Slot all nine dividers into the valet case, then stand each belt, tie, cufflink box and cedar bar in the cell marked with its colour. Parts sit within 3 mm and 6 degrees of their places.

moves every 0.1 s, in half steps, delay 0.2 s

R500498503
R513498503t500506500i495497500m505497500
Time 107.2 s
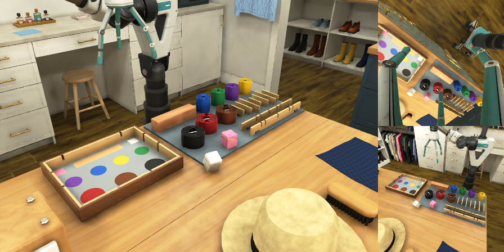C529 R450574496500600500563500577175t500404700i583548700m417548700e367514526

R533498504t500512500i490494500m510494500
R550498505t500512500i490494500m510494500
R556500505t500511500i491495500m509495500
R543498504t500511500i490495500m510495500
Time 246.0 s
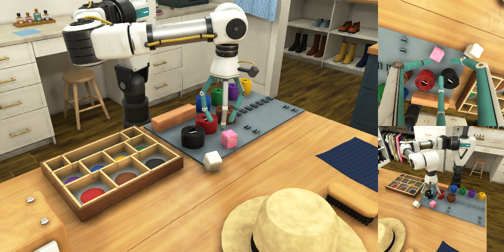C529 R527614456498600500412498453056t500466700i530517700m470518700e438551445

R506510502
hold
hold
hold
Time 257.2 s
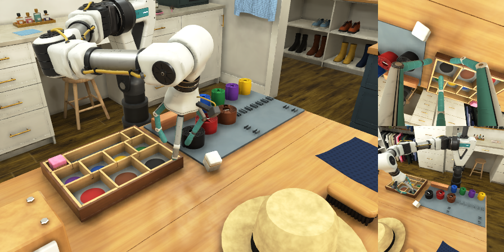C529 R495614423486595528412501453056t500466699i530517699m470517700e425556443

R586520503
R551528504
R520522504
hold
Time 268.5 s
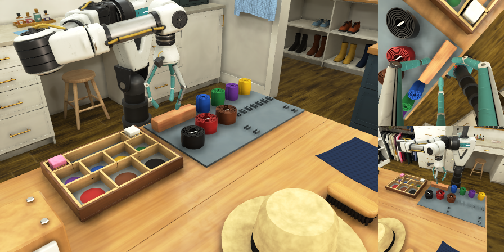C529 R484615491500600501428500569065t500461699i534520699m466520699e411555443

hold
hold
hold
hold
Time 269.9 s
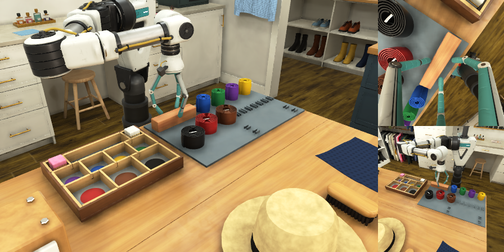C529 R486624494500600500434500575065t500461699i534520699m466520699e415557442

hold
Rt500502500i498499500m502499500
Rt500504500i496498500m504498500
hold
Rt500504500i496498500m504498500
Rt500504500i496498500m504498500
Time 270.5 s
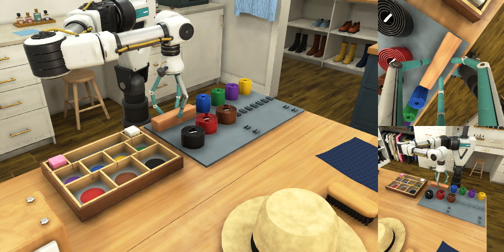C529 R486624494500600500434500575060t500464699i532518699m468518699e415558442

Rt500499500i496498500m504498500
Ri496497500m504497500
Ri501500500m504497500
Rm504497500
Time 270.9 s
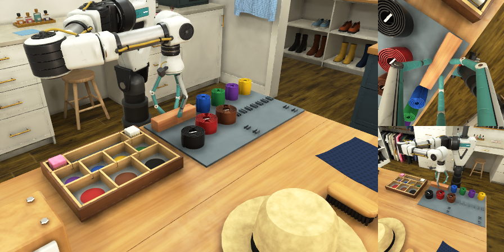C529 R486624494500600500434500575053t500465699i527517699m472517699e415558442

Rt500499500m504497500
Rt500503500i495497499m503497499
Rt500508499i488493498m509494497
Rt500513498i483490496m514491496
Rt500513497i488492497m513491496
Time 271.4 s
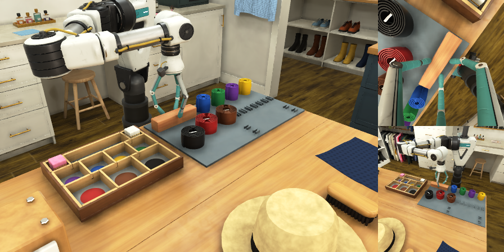C529 R486624494500600500434500575051t500463699i528516699m477514699e415558442

Rt500516497i492491498m510490497
Ri497491499m505489498
Rt500514497i497490498
Ri497489498m504487497
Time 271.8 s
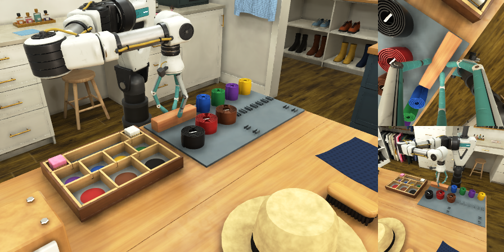C529 R486624494500600500434500575038t500465699i516514697m485513698e415558442

hold
Rt500515497i498489498m503487497
R499494502
R499476502i499490498m502487497
R496452499
R480428486m501487498
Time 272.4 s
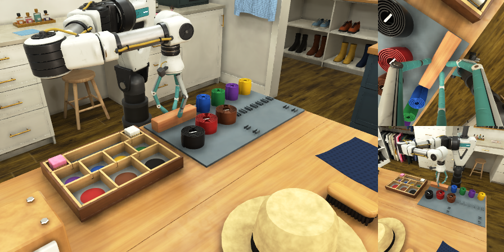C529 R486624494500600500434500575038t500464699i517512698m485512698e415558442

R462416471i500490499
R438422449
R421440432
R409462422i501489498m501488498
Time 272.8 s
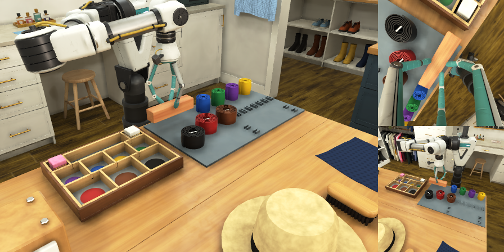C529 R482612490500600500434500575038t500464699i517512698m484511698e410554443

R404478418500498500500
R404490418
R404496418
R404498418
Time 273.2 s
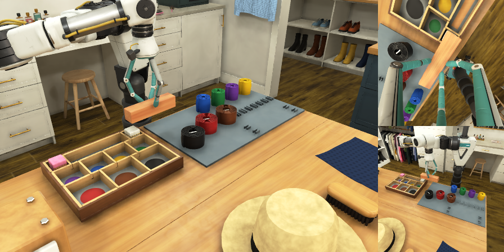C529 R466606475501600501433500574038t500464699i518511698m484511698e387554447

R405496417499500502500
R404498416e404508566
R404502418i491493497m509493496e415512565
R410512423e426516561
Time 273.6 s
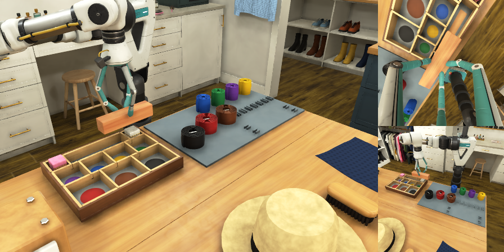C529 R449606459500600501433499574038t500464699i518511698m484511698e365555458

R423522434
R449534458m505489497
R476542482i495491498m504489498
R494532498
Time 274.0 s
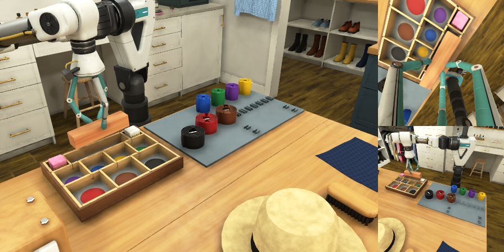C529 R434609445500600501433499574036t500465699i515513697m487513697e352557468

hold
R500500503500500500500i496490497m504489497
hold
hold
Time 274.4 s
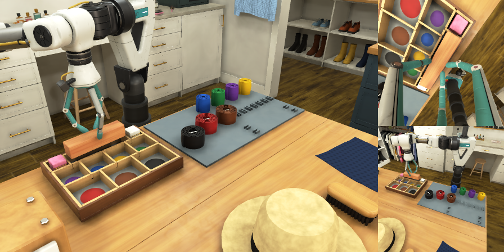C529 R432614444500600501433499574036t500465699i514513697m487513697e349557471

hold
Ri497490498m503489498
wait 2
R502506504
R502514504500502500500
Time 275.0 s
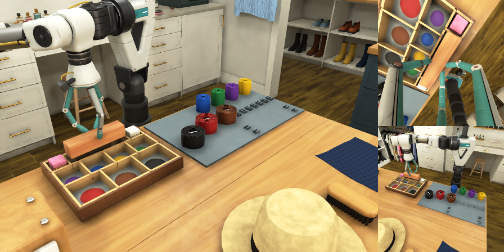C529 R432614444500600501433499574036t500465699i514512697m486512697e349557471

R502524504i498489498m503488498
R500530503
R500534503
R500532503
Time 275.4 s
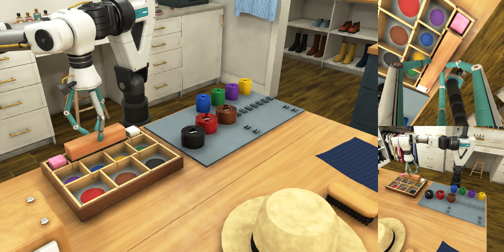C529 R432617444500600501434499575036t500465699i514512697m486512697e349556471

R500524503
R500516503499500502500
R499508504i499490498m502488498
hold
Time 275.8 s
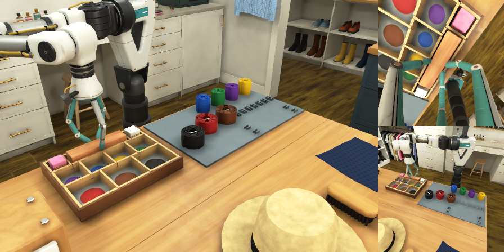C529 R432623444500600501434499575036t500464699i515512697m486512698e349556472

hold
R500498503500500500500
hold
Ri500489499m501488498
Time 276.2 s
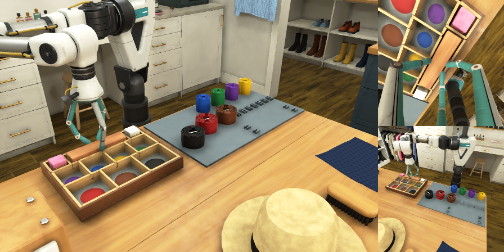C529 R432624444499600501434499575036t500464699i515512697m486512698e349556472

hold
R500496503500500500500
hold
hold
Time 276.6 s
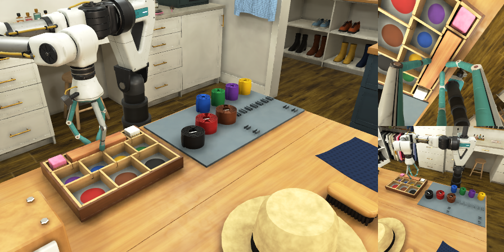C529 R432624444499600501434499575036t500464699i515512698m486512698e348556472

hold
Rt500515497i498493498m502492498
R500500503t500507499i500495499m500495499
R499502502t500499500i501500500m500499500
R499502502502500501500m499500500
Rt500498500i502500500m498500500
Rt500498500i503500500m497500500
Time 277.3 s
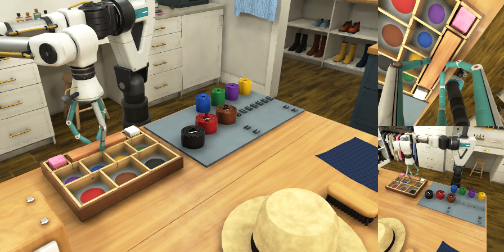C529 R432624444500600500434499575038t500463699i515513697m486513698e348556472

Rt500496500i504501500m496501500
Rt500489501i516507501m484506501
Rt500481501i524511501m474511501
Rt500476500i521510501m477510501
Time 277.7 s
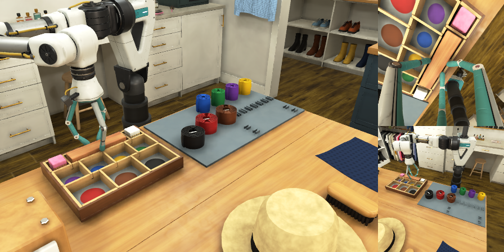C529 R432624444499600501434499575044t500462698i519514698m483514698e349556472

Rt500475500i511505501
Rt500484500
Ri502500501m498500501
Rt500499500
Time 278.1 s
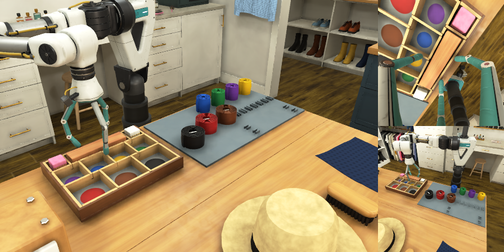C529 R432624444499600501434499575094t500436699i541525699m458525699e349556472

Rt500503500
Rt500506500i503500500
Rt500507500
Rt500507500
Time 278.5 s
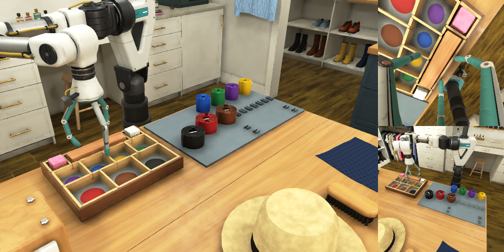C529 R432624444499600501434498575097t500434699i541525699m457525699e349556471

Rt500506501m500499500
Rt500505501
R500502503500500500500t500505501
hold
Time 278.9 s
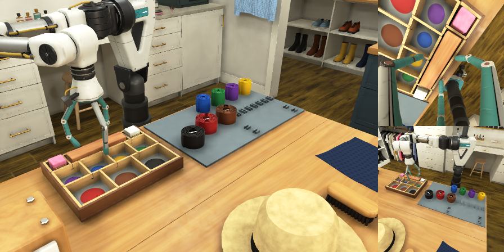C529 R432624444499600501434499575093t500441699i543524699m457525700e349556471

Ri499500500
hold
hold
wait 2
Ri498500501
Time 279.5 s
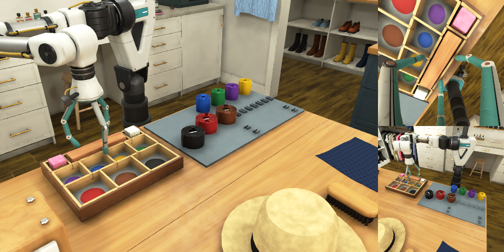C529 R432624444500600501434499575091t500444700i544525699m457525699e348556472

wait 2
Rt500501500
Rt500501500i498500500
Rt500499500
hold
Ri498500500
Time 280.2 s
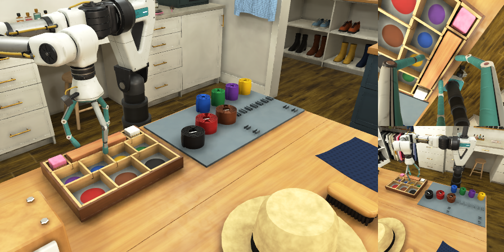C529 R432624444499600501434499575091t500444700i543525700m457524699e349556471

hold
Ri498500500
hold
Ri498500500
hold
Ri498500500
hold
hold
hold
Rt500499500m500501500
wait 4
Ri499500500
hold
hold
R500500503
R500498503
Rt500499500
R500484503i501500500
R503464505i501500500
R523446513500504500500t500501500
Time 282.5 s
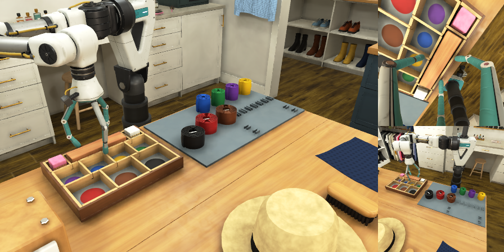C529 R432624444499600501434499575090t500444699i542525699m457525699e349556472

R550440528502508501500t500503500
R579448542504516501500t500504500
R600464551506520502500t500505500
R609478556506524502500t500504500
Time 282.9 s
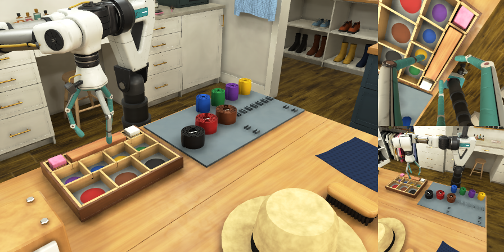C529 R438615447499600502436498577090t500445699i542525699m457525699e352555468

R612488559506526502500t500503500
R614494560504528501500t500502500
R615496559504528501500
R615496559504528501500e610500451
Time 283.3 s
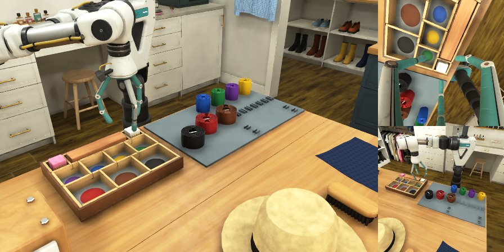C529 R457611457498600506448494585086t500450699i542525699m457525699e369555456

R612498559507526501500e613496461
R612498559507526501500
R612498559504526501500
R612498559504528501500
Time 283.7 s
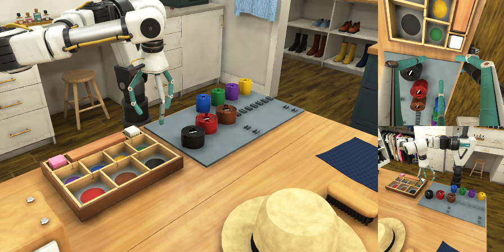C529 R478611467498600509464491593086t500450699i542525699m457525699e391555446

R612498559504528501500
R612498559506528499500
R612498559506526499500e608498501
R612498559506526499500e606498507
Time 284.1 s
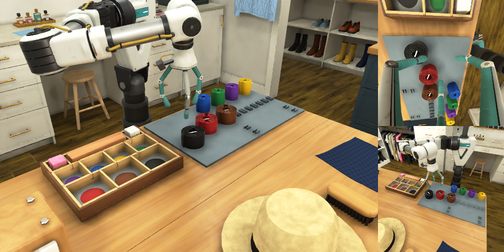C529 R495611476498599512478488597086t500450699i542525699m457525699e414555443

R612498559504526501500e608496514
R609504556504524501500
R603508554504522501500
R581518543503516500500
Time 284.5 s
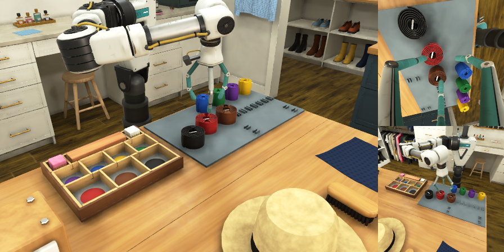C529 R518611488500599516497484599086t500451699i542525699m457525699e435555444

R553528530
R527526517
hold
hold
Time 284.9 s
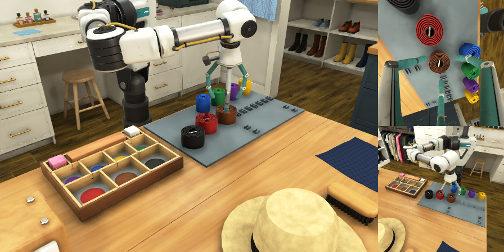C529 R532615495500598518505482598086t500451699i542525699m457525699e450556448

hold
hold
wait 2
R500516503
R499532502
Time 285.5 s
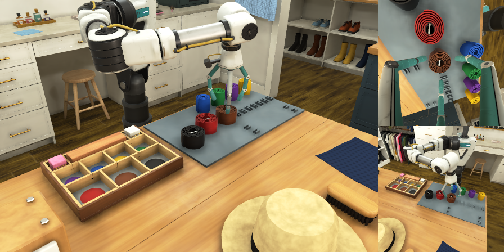C529 R533617496501598518505482598086t500451699i542525699m457525699e451557448

R499544502
R499538502
R500524503
hold
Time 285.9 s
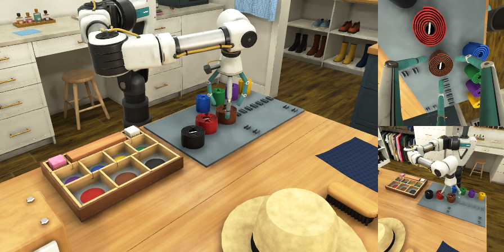C529 R533622495501598518505482598086t500451699i542525699m457525699e451559448

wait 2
Rt500503500i498498500m502498500
Rt500505500i496497500m504497500
Rt500505500m504497500
Rt500505500i496498500m504498500
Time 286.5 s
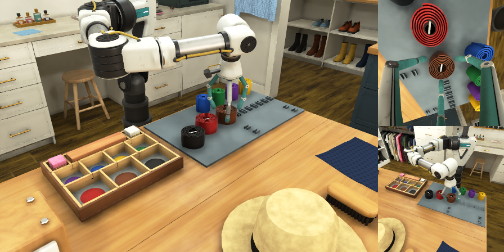C529 R533625495501598518505482598083t500452699i542524699m458524699e451560448

Rt500505500i496498500m504498500
Rt500505500i496498500m504498500
Rt500501500i499500500m501500500
Rt500504499i494496499m506496499
Rt500509498i488493498m511493498
Rt500512498i485491497m515491497
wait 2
R499474504
R499448502
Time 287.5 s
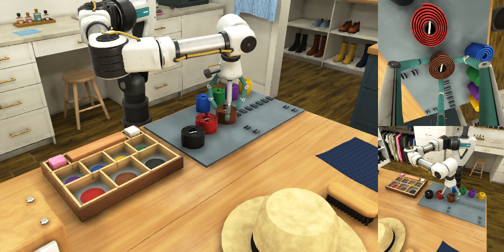C529 R533625495501598518505482598071t500459699i537521699m464521699e451560448

R492416494
R478400482
R456408456
R431428433
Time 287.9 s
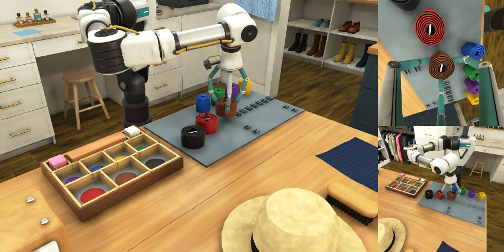C529 R532615495501598518505482598071t500459699i537521699m464521699e451557448

R415456414
R409474407e390492479
R408488404
R407494405
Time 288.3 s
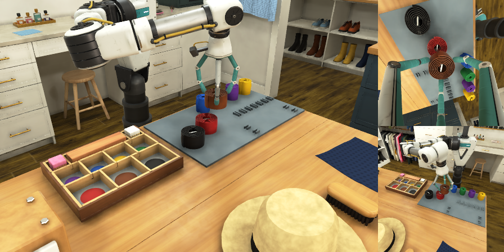C529 R521604482501598518505482598071t500459699i537521699m464521699e439553445

R407496405
R409496407
R407496405
R407496405
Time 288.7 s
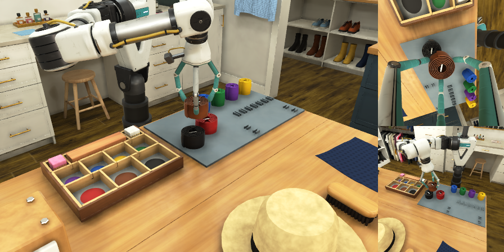C529 R504603464501598518505482598071t500459699i537521699m464521699e420553442

R407496405
R407496405
R407498405
R407498405
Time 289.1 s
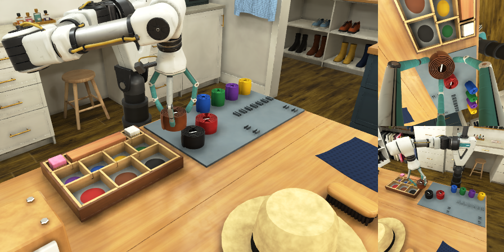C529 R488603446501598518505482598071t500459699i537521699m464521699e403554444

R408502404
R409508407
R416524413
R425538425
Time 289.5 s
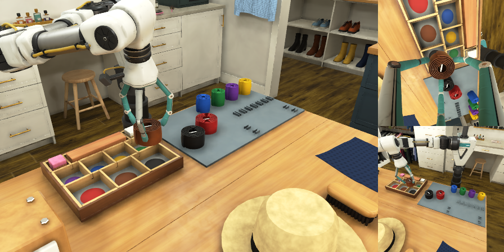C529 R471604427501598518505482598071t500459699i537521699m464521699e391554446

R448548450
R472550474
R491532492
R497514500
